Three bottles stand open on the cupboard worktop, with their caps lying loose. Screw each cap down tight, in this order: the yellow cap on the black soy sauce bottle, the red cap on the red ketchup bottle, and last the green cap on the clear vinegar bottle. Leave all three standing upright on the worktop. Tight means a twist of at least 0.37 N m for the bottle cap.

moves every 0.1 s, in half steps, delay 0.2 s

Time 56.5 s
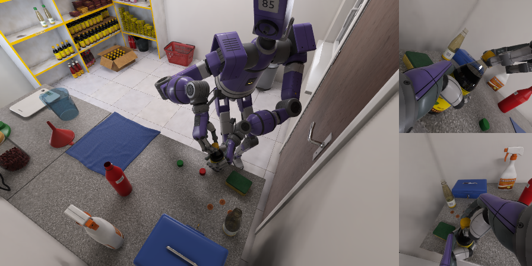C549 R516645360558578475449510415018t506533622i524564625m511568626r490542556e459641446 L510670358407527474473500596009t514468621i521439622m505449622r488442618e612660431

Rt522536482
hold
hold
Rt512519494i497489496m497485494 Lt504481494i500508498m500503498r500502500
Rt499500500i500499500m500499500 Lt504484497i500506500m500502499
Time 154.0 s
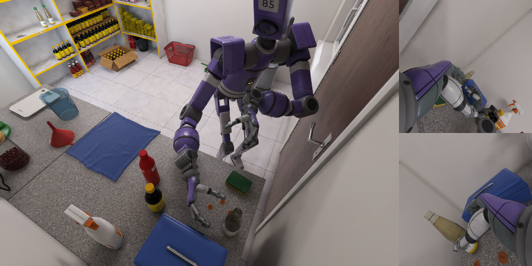C549 R513662306583514447446500416088t515496625i521598625m504598626r488599622e489668426 L535638368420514441441500580086t515504624i521403626m504403625r488402622e628654426

R515506492t500502500i500497500m500498500r500498500
R532512483t500507500i500495500m500492500r500496500
R550516470t500506500i500495500m500495500r500495500
R560518464t500503500i500495500m500495500r500495500
R562516463t500503500i500495500m500496500r500495500
R561514462i500499500m500499500r500496500
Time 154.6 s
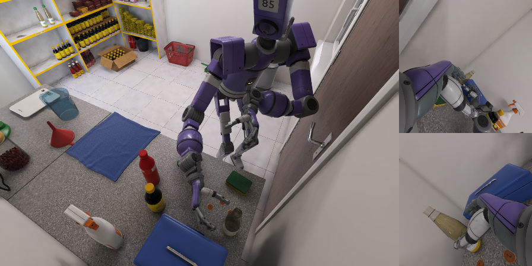C549 R521664301584514447446500416076t515502625i521593625m504593626r488594622e495668421 L535638368420514441441500580086t515504624i521403626m504403625r488402622e628654426

R551510468t501514500i500493500m500496499
R541510474t500502500i500499500m500499500
R531506480t500510500i500492500m500495500
R525506482t500495499i500502500m500501500
R515504490m500501500
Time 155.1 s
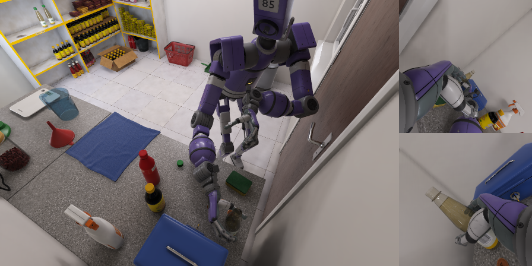C549 R534667293584514447446500416064t515509625i521587625m504589625r488590622e505667413 L535638368420514441440500580086t515504624i521403626m504403625r488402622e628654426

hold
Rt500497500
R500500500
Rt500504500i500498500m500497500r500497500
Rt500506500i500496500m500495500r500495500
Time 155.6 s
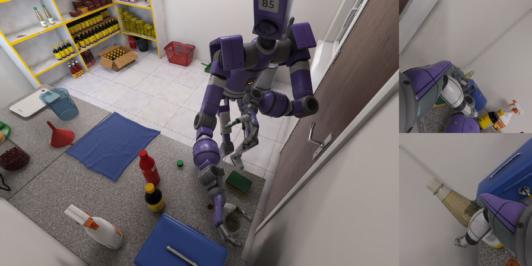C549 R537668291583514447446500416069t515505624i521588625m504589625r488590622e507667412 L535638368420514441441500580086t515504624i521403626m504403625r488402622e628654426

Ri500496500m500495500
Rt500505500i500496500m500495500r500495500
Rt500504500i500495500m500495500r500495500
Rt500504500i500495500m500495500r500495500
Rt500504500i500495500m500495500r500495500
Rt500504500i500495500m500495500r500495500
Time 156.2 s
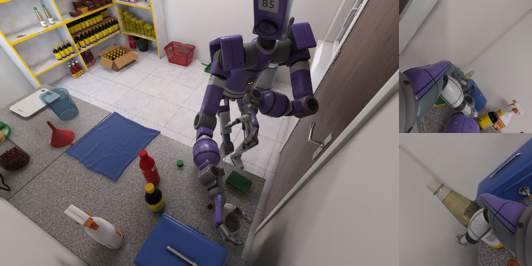C549 R537668291583514447446500416054t515513624i521581625m504581625r488582622e507667412 L535638368420514441441500580086t515504624i521403626m504403625r488402622e628654426

Rt500504500i500495500m500495500r500495500
Rt500504500i500495500m500495500r500495500
Rt500504500i501495500m500495500r500495500
Rt500504500i501495500m500495500r500495500
Rt499504500i500495500m500495500r500495500
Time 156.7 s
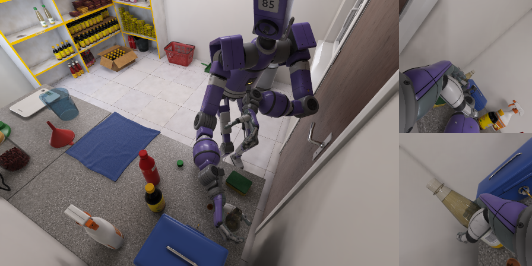C549 R537668291583514447446500416040t515519624i521574626m504573625r488574622e507667412 L535638368420514441441500580086t515504624i521403626m504403625r488402622e628654426

Rt499504500i500495500m500495500r500495500
Rt500504500i500494500m500495500r500495500
Rt500504500i500494500m500495500r500495500
Rt500499500i500494500m500495500r500495500
Ri500499500m500495500r500495500
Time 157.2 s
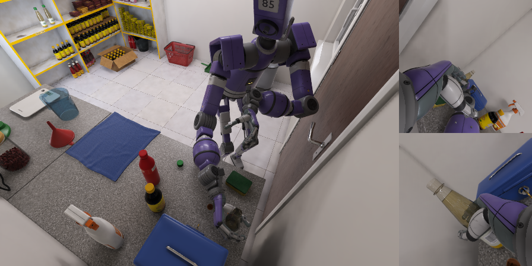C549 R537668291583514447446500416027t515524624i521565626m504565625r488566622e507667412 L535638368420514441441500580086t515504624i521403626m504403625r488402622e628654426

Rm500495500r500495500
Rm500495500r500495500
Rm500495500r500495500
Rm500495500r500495500
Rm500495500r500495500
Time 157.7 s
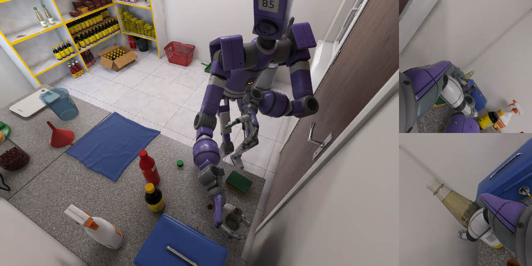C549 R537668291583514447446500416023t515523624i521564626m504558625r488559622e507667412 L535638368420514441441500580086t515504624i521403626m504403625r488402622e628654426

Rt500503500i500498500m500499500r500497500
Rt501511498i500494498m500499498
Rt502519496i499489497m500497498
Rt502523493i499488495m500495497r500497498
Rt501517495i499490497r500495498
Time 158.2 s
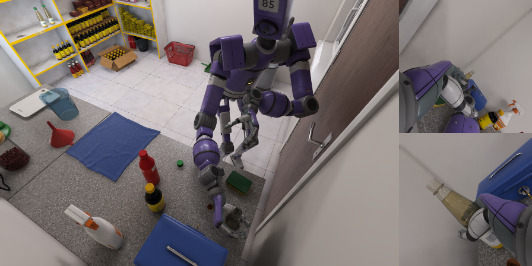C549 R537668291583514447446500416015t515527624i521561625m504553624r488554622e507667412 L535638368420514441441500580086t515504624i521403626m504403625r488402622e628654426

Rt501515496i500491498m500497499r501494497
hold
hold
R494484503t501515496r500498499
R488466510
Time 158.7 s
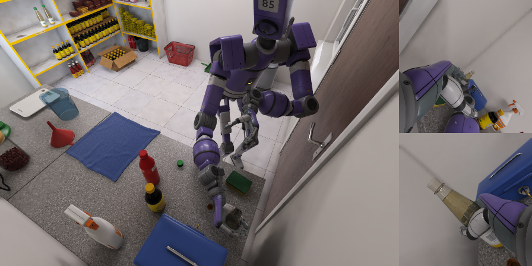C549 R537668291583514447446500416005t515533623i521557624m504548622r488551620e507667412 L535638368420514441441500580086t515504624i521403626m504403625r488402622e628654426

R475454530
R466458552500502500500
R465474574500504500500
R471484591500504500500
R475492600500504500500
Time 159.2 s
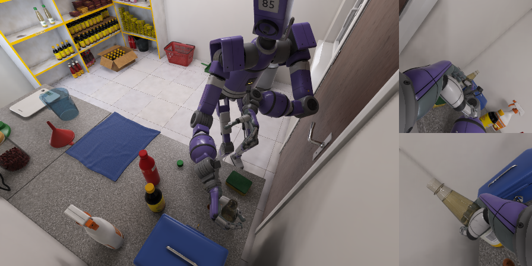C549 R531660299583514446445500416005t515532623i521557624m504548622r488551620e500671421 L535638368420514441441500580086t515504624i521403626m504403625r488402622e628654426

R477492603499504502500
R484496604500504500500
R490498605500504500500
R502500605500506500500
R509502604499506502500
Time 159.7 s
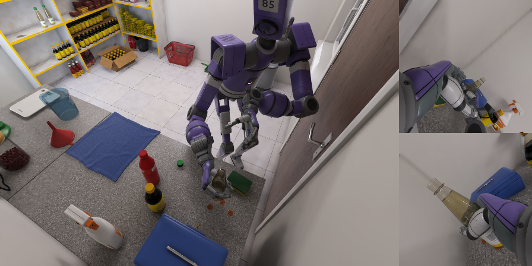C549 R525659324580514442441500419005t515532623i521557624m504548622r488551620e497681445 L535638368420514441441500580086t515504624i521403626m504403625r488402622e628654426

R515504596497506501500
R518506582498504499500
R514512559500502500500
R510520537
R505524516500500500500
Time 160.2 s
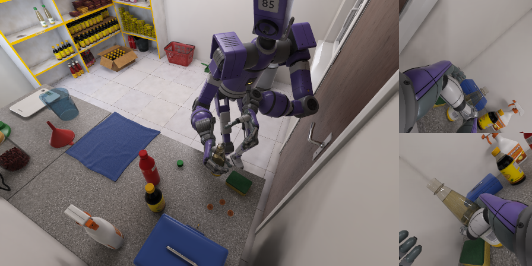C549 R528660348577513437436499423005t515532623i521557624m504548622r488551620e504686467 L535638368420514441441500580086t515504624i521403626m504403625r488402622e628654426

R503526506
R502528501
R502524501
R499514502
hold
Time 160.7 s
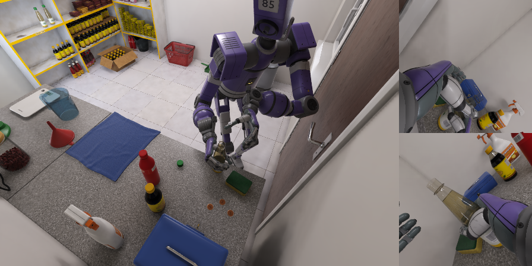C549 R529666351576513437436499423005t515532623i521557624m504548622r488551620e505686472 L535638368420514441441500580086t515504624i521403626m504403625r488402622e628654426

R500500500501500503500
hold
hold
R499500502500500500500t502511497i499494498r500499500
Rt500504499i500498499
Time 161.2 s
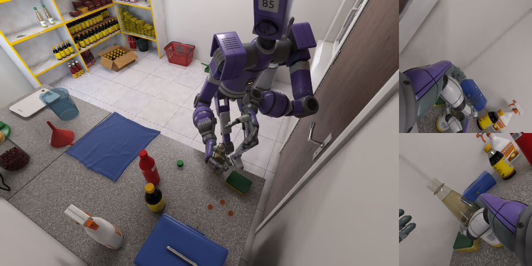C549 R529668351576514437436499423005t515532623i521557624m504548622r488551620e505686472 L535638368420514441441500580086t515504624i521403626m504403625r488402622e628654426

R497500501t500499500i500501500m500501500r500501500
R497500501t500499500i500502500m500502500r500501500
Rt500499500i500502500m500503500r500502500
R498500504i500502500m500503500r500503500
R498500504t500496500i500505500m500508501r500509500
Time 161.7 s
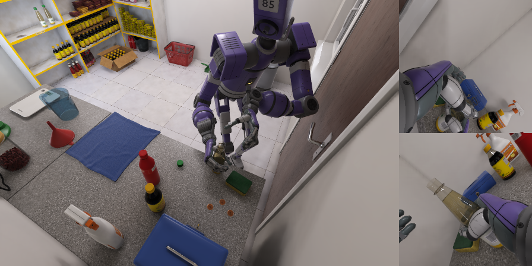C549 R528668352576513437436499423011t514529623i521559624m504549622r488553620e504686472 L535638368420514441441500580086t515504624i521403626m504403625r488402622e628654426

Rt500488501i500513501m500518502r500515500
R497500501t501480501i500521501m500523503r500519501
R496500503t501480501i500526500m500524502r500520501
Rt500482500i500520500m500522501r500522501
R499500502t500483500i500515500m500521500r500521500
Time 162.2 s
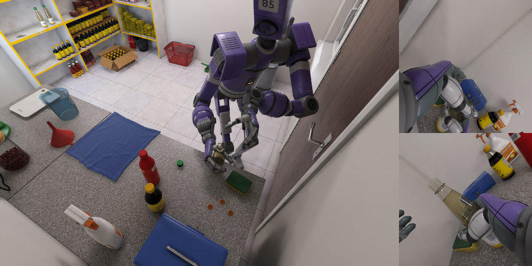C549 R528668352576514437436499423045t515514624i521577625m504570625r488571621e503685473 L535638368420514441441500580086t515504624i521403626m504403625r488402622e628654426

R499500502t500489500m500516500r500516500
R497500501t500496500
R496500503t500502500
hold
R496500503t500501500
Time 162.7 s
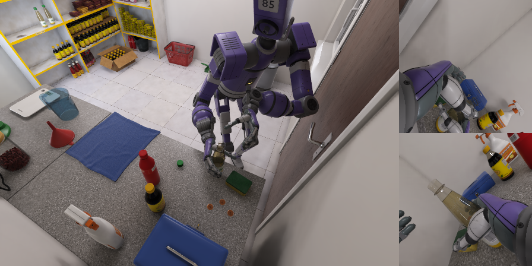C549 R527668353576514437436499423086t515496624i521596625m504596626r487596622e503685473 L535638368420514441441500580086t515504624i521403626m504403625r488402622e628654426

R494498503
R483496516
R468492526
R456490536
R450486539
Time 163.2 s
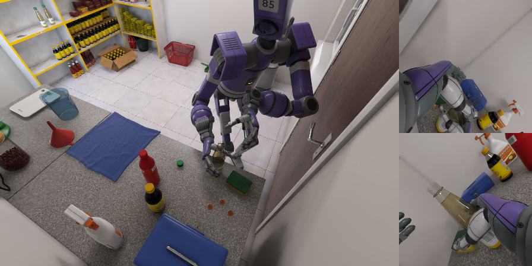C549 R524667355576514437436499423085t515497624i521597625m504597626r487597622e499683477 L535638368420514441441500580086t515504624i521403626m504403625r488402622e628654426

R448476531
R444466520
R451464511
R464472504
R482484500
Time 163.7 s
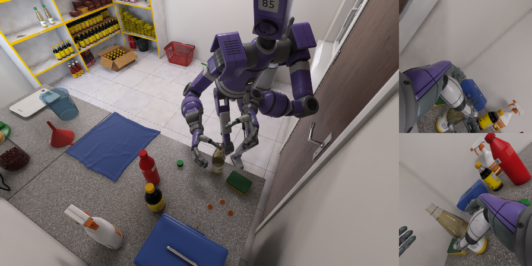C549 R511661363576514437436499423085t515497624i521597625m504597626r487597622e485673485 L535638368420514441441500580086t515504624i521403626m504403625r488402622e628654426

hold
R500500500
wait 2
Rt500499500i500501500r500499500
Rt500496500i501504500m500503500r500482498
Rt500493499i502507499m501507500r501454481
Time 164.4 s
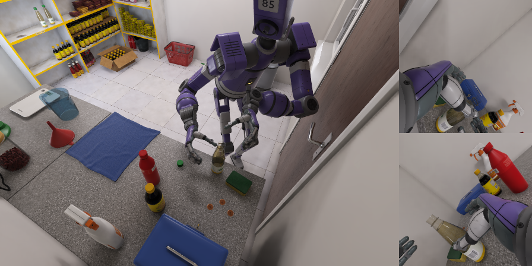C549 R508658363576514437436499423085t515497624i521597625m504597626r487597622e483671485 L535638368420514441441500580086t515504624i521403626m504403625r488402622e628654426

Rt500492499i502508499m502509500r502447456
Rr502465450
Rr502488468
hold
Rr500500495
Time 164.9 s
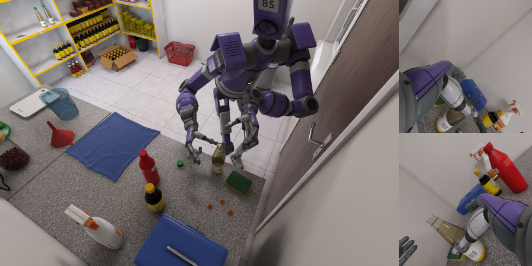C549 R508658363576514437436499423096t515488623i523606624m506606626r490540572e483671485 L535638368420514441441500580086t515504624i521403626m504403625r488402622e628654426

Rt500507501i500497501m500498500r500501496
R496500500500496504500t500513501i500492501m500492499
R490500502501490512500t500515501i500489501m500489500
R484500501498484521500t500513500i500488500m500488500r500500499
R480500499498480526500t500513500i501489500m500488500
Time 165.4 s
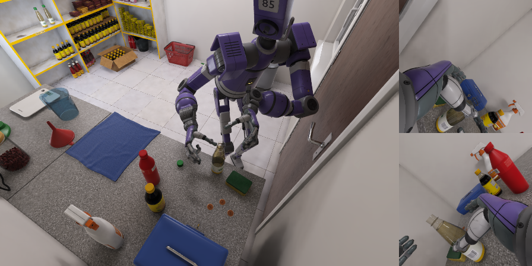C549 R507658363578516439439497421084t515500624i523598626m506599625r490541567e479667485 L535638368420514441441500580086t515504624i521403626m504403625r488402622e628654426

R481502497499480527500t500507500i501488500m500488500e407374476
R484504496499482524500t500508500i500488500m500488500
R483502498499482524500t500507500i500499500m500499500
R482498500498478526500t500499500i500499500m501500500
R480500499498474530500t500501500i500497500m500496500
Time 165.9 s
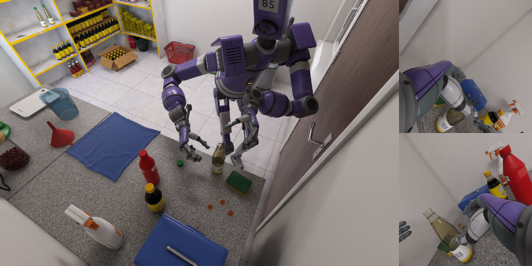C549 R503660363581534452455484412053t515514624i524581625m506582625r490540566e463648481 L535638368420514441441500580086t515504624i521403626m504403625r488402622e628654426

R480500499497474532500t500506499i499494499m500494499r500500499
R480500499497474532500t500499500i500499500m500499500
R480502499498476530500t500501500i500499500m500499500r500500501
R480502499498476533500t500498500r500500501e482478470
R481502497498476533500m500498500e480472469
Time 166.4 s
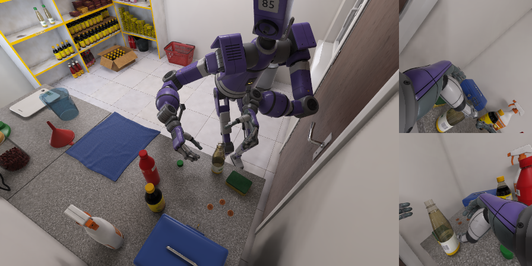C549 R497661364578555470482473405050t515515624i524580625m506580625r490540565e463651475 L535638368420514441441500580086t515504624i521403626m504403625r488402622e628654426

R480502499499476531500 L500500500
R480500499498476530500
R482502500498476530500
R483502498497474532500
R483502498498476533500
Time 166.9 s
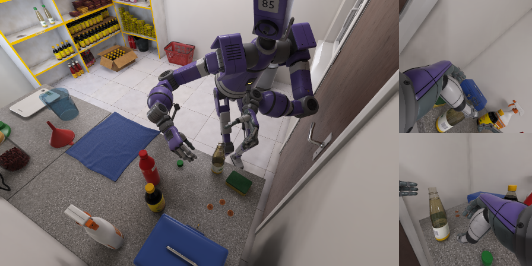C549 R492662364564575484511470405049t515515624i524578625m506579625r490540566e459645467 L535638368420514441441500580086t515504624i521403626m504403625r488402622e628654426

R483502498499476531500
R484502501499476531500
R484502501497474532500
R484504501497474532500
R482504500499476531500
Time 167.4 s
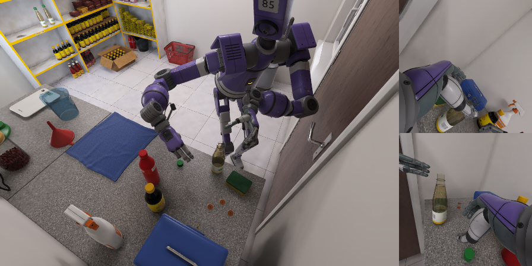C549 R487663364543590495540476412049t515515624i524578625m506578625r490540566e456638459 L535638368420514441441500580086t515504624i521403626m504403625r488402622e628654426

R484502501499476531500
R484502501498476530500
R484504501498476530500
R484506501498476530500
R487504500499478529500
